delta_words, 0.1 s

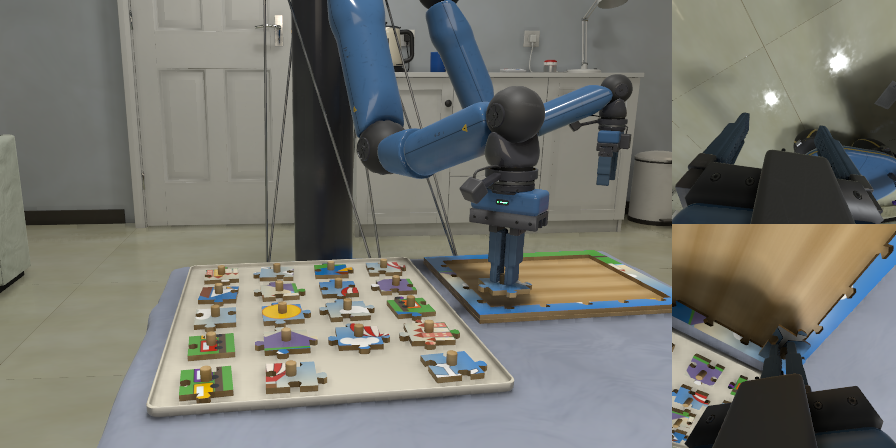R 240 270 812, 0 100 0, 80 0 -60, 11. L 700 249 1533, 0 100 0, -53 0 -85, 94. Base. Camera 322, 0 24 97, 100 0 0

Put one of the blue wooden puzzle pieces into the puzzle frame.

R left 1 down 9 away 1 close 10 B500500500
